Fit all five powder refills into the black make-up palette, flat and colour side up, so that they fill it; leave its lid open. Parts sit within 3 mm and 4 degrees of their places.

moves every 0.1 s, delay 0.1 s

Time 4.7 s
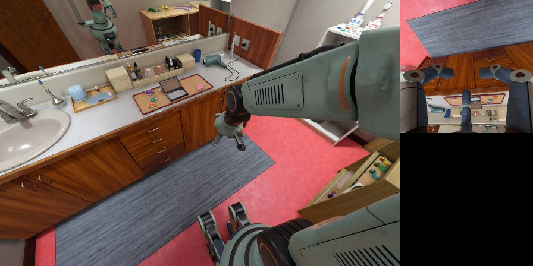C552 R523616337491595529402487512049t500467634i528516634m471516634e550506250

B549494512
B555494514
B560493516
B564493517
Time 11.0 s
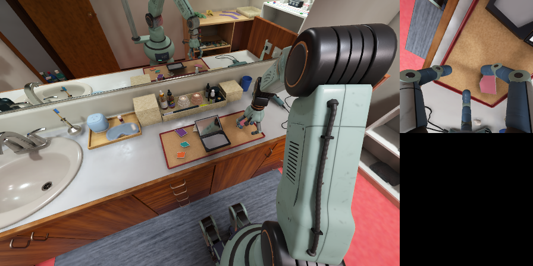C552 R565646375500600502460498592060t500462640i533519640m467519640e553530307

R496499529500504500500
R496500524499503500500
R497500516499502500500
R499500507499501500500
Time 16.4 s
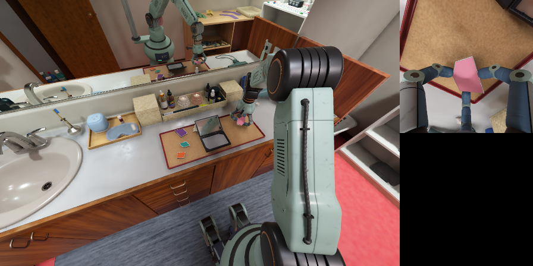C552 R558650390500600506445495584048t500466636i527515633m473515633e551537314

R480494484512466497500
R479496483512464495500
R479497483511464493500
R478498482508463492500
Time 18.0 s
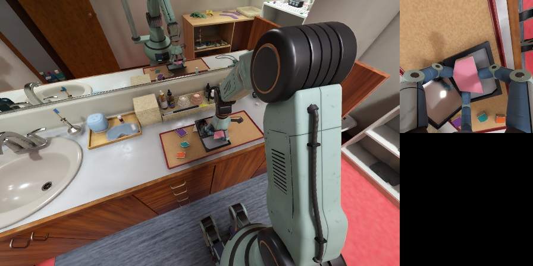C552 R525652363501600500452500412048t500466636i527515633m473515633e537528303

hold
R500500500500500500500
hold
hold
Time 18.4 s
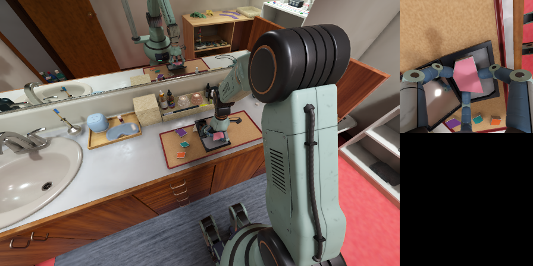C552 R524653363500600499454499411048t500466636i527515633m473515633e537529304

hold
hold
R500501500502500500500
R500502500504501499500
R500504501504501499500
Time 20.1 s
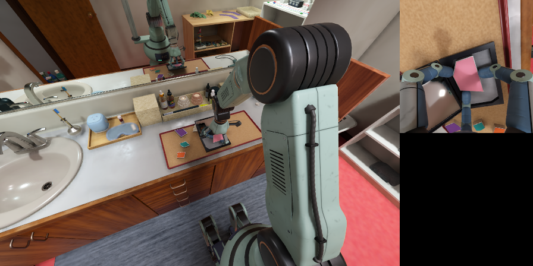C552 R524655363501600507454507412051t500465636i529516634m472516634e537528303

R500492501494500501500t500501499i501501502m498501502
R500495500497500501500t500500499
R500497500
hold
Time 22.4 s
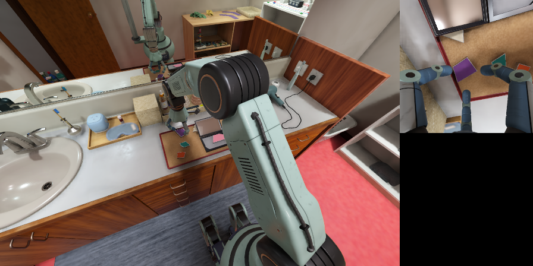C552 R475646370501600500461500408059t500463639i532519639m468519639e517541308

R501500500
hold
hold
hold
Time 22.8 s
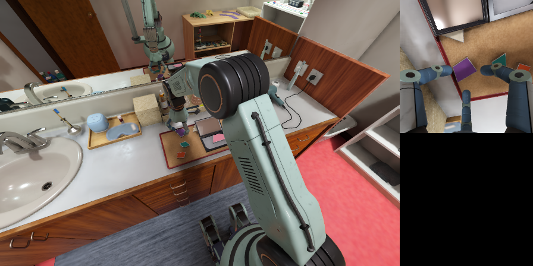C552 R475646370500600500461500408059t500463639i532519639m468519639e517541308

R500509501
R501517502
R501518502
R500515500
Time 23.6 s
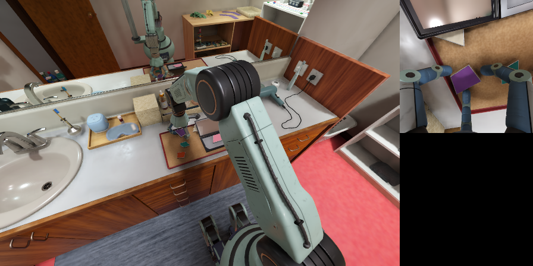C552 R476656371500600500461500408059t500463639i532519639m468519639e515545311

R500500500
hold
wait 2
R500502500t500508496i490494494m510494494
R500504500501500499500t500506498i497499499m503498499
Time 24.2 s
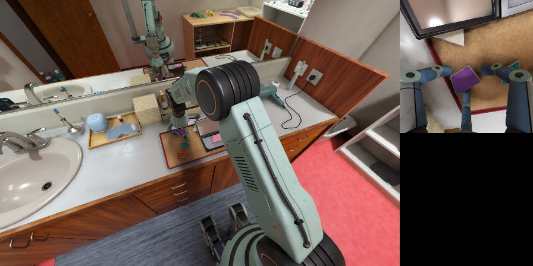C552 R476656371500600500461500408058t500463639i532518639m468519639e515545311

Rt500503499i498499499m503498499
R499502500500501500500i501501501
hold
Rt500501499
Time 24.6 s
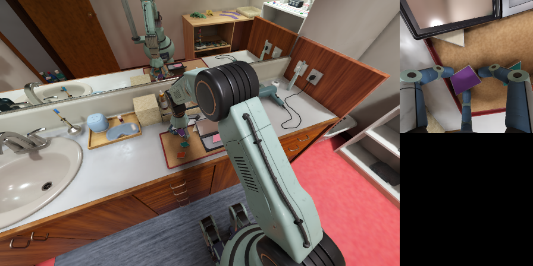C552 R476657371501600501460501408050t500466637i528516637m472517637e515546311

Ri499500499m500498499
hold
Rt500502499i499500499
Rt500502499i499499499
Rm501498499
R500500500t500502499
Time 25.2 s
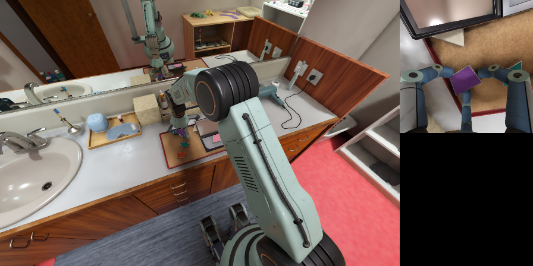C552 R476657371501600501460501408048t500466636i527516636m472517635e515546311

R500498500
R500496500
R500493500
R500492500
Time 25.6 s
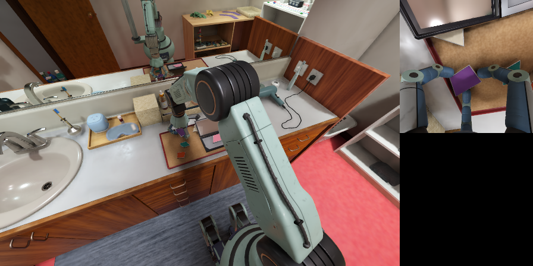C552 R476656371501600500460501408048t500467635i527515635m472516635e515545311

R500492500
R500494500
R500497500
hold
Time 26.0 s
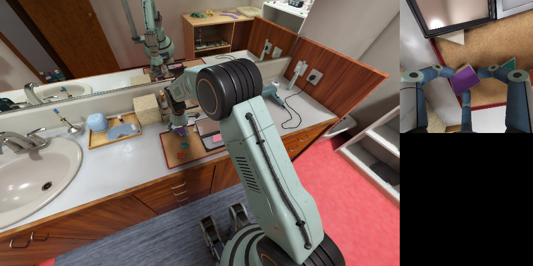C552 R476653371501600500460501408048t500467635i527515635m472516635e516544310

hold
R503492499500505501500
R507484497502511501500
R513482495504520503500
R518485493506529506500
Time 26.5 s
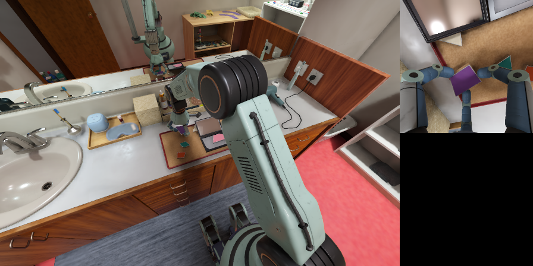C552 R478649370499600503450502414048t500467635i527515635m472516635e519538306

R523489491507535508500
R525492490507538510500
R526495490505541511500
R527497490501542510500
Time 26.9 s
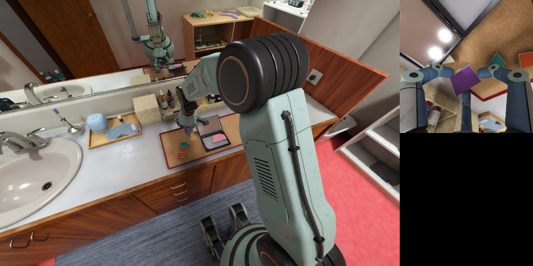C552 R488644367490598515412498453048t500467635i527515635m472516635e528527298

R527500490495543508500
R527502491491542505500
R526504492487541503500
R524506492486539501500
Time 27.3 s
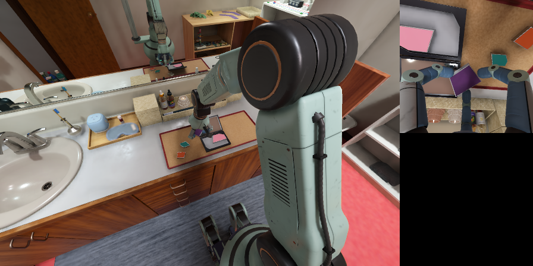C552 R500645363489598514402487516048t500467635i527515635m472516635e532524296

R522509493487535499500
R518512494490530498500
R513514496494521498500
R507514498497512499500
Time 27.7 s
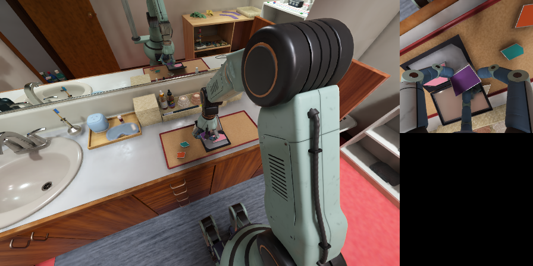C552 R509649360494600501422495563048t500467635i527515635m472516635e533527301

R503509499
R501502500500501500500
hold
R500500500
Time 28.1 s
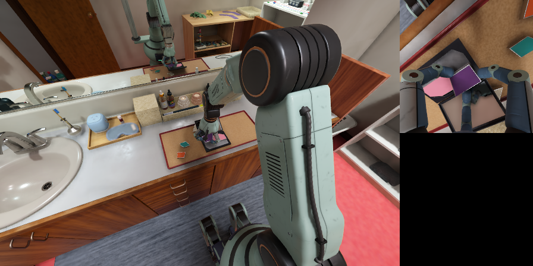C552 R510652359494600499427496568048t500467635i527515635m472516635e533528302

hold
hold
hold
R500501499500500501500t500502499i499500499m501497499
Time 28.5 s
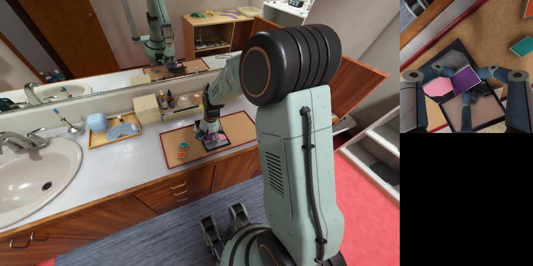C552 R510652359494600499427496568048t500467635i527515635m472516635e533528302

R500503499500500503500
R500505500500500503500
R500505500500500502500
R501503500
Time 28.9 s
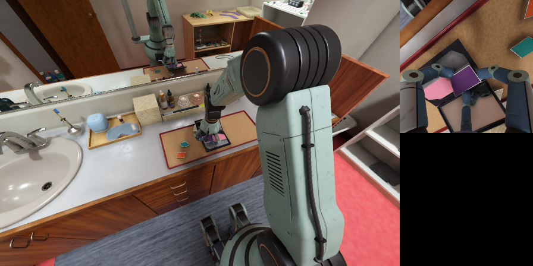C552 R510654359491600499427494568048t500467635i526515634m472516635e534529302

R502501499500500501500
hold
R501500500
R500501500501500499500m502498498
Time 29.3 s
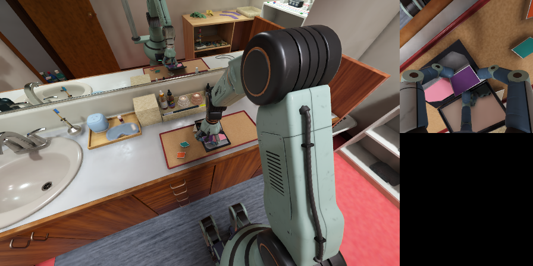C552 R510654359490599499427493568048t500467635i526515634m472516635e534529303

R499502500502499498500
R499502500
hold
hold
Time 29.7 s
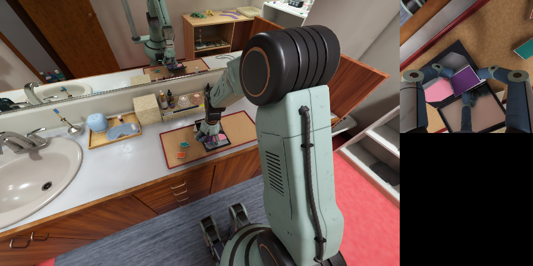C552 R510655359491600501427493568047t500467635i526515634m472516634e534529303

Rm502499500
R500499500t500501500m501500500
R500498500t500499501m499500501
R500497500500500499500
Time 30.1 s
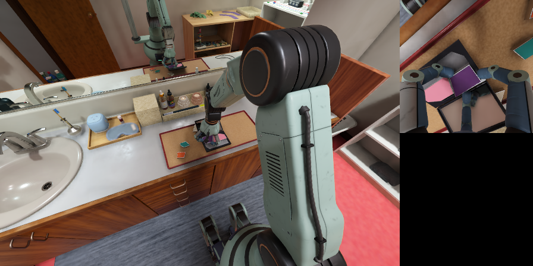C552 R510655359491600501427493568048t500466635i526515634m472517635e534529302

R500493500499500496500
R499490500499500494500
R500492500500500494500
R500495501500500496500
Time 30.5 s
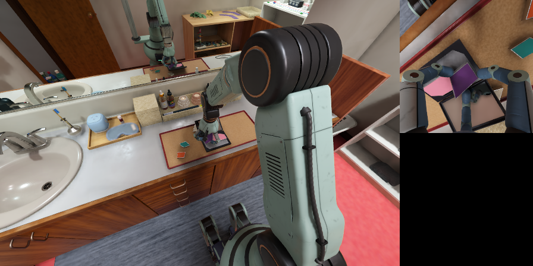C552 R510652359497600500426498568049t500466636i526515634m471516635e533528301

R500497501i501501501
R500499500i503501501
Rm500501500
Rt500500499i503501500
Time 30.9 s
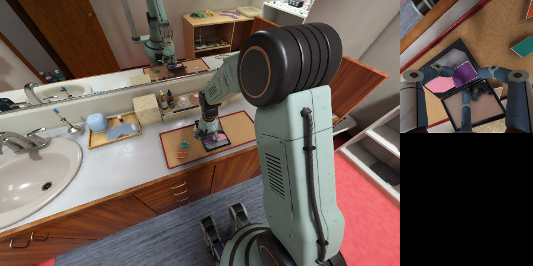C552 R510651359500600500426500568050t500466636i528516635m471516635e532528301

hold
Ri501501500
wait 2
R491497497502500501500t500502499i499500500m500499500
R480495494505499503500t500506497i493496497m507495497
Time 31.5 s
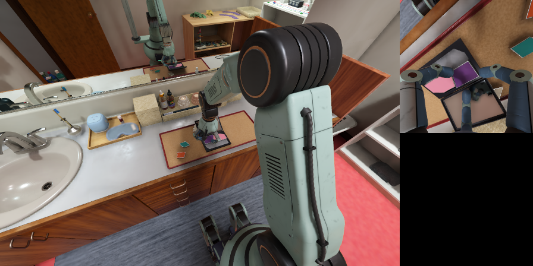C552 R510651359500600501426499568051t500466635i529517635m471517635e532528301

R466495491509497504500t500503498i498498497m502498497
R455496489510496504500t500505498i493496497m507496497
R451497489501496501500t500499500i501501499m499501499
R455498491492497496500
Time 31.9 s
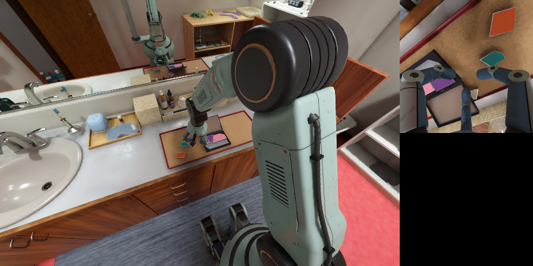C552 R491648354495599510423490563039t500471632i524514632m476513632e527526296

R466500494490497495500
R478500496493498497500
R490500498
hold
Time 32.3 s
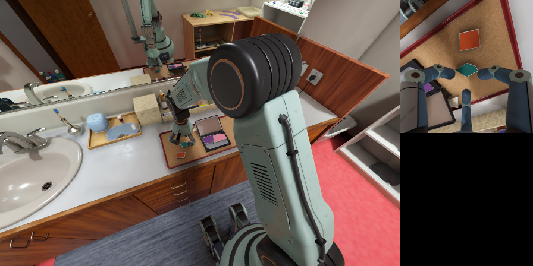C552 R481648352500600500421501562045t500469633i526515632m474515632e520530298

hold
hold
hold
R500508500
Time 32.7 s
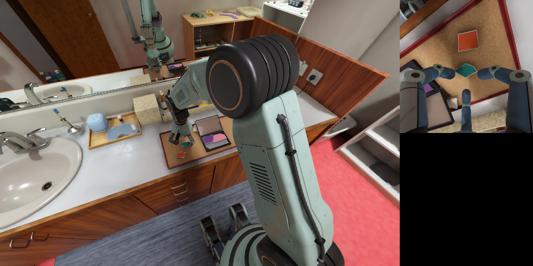C552 R480648352500600500421500562045t500469633i526515632m474515632e520530298

R500515500500501500500
R500517500
R500514500
R500511500
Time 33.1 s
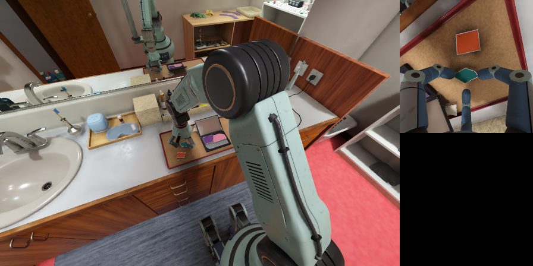C552 R480655352500600500422500562045t500469633i526515632m474515632e519533301

R500510500
R500506500
hold
hold
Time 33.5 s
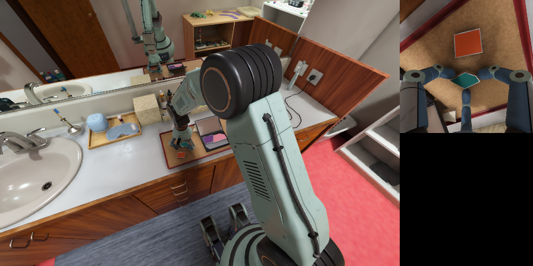C552 R480657352500600500422500562045t500469633i526515632m474515632e518535302

hold
R500500500
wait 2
R500500500500501500500t500503500i496497500m504498500
hold
Rt500504500m504498500
Rm502499500
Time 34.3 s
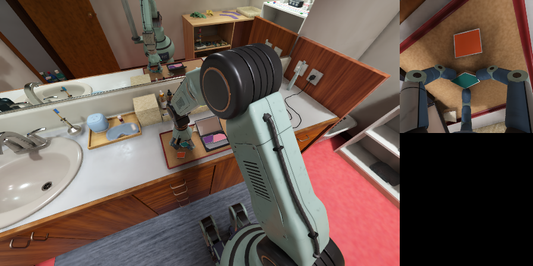C552 R480657352500600500422500563037t500472633i523513632m477513632e518535302

Rt500503499i498499499m502499499
Ri498499499
Ri497499499m503498499
hold
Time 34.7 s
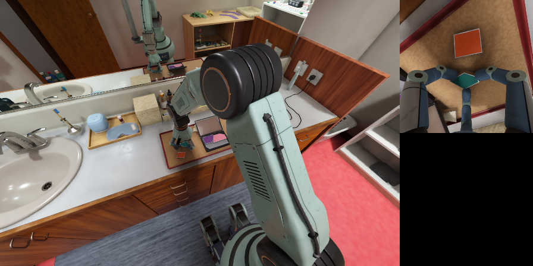C552 R480657352500600500422500563035t500474632i522513632m478513632e518535302

R500498500
R500496500
R500493500
R500492500
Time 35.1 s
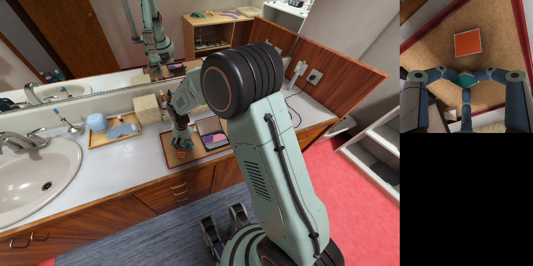C552 R481656352500600500422500563035t500474632i522513632m478513633e518534302

R500493500
R500494500
hold
hold
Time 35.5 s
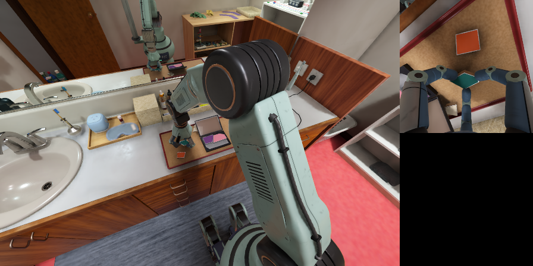C552 R481653352500600500422500563035t500474632i522513632m478513633e519533300

hold
R507496499502500501500
R515492498504501502500
R526492497508501505500
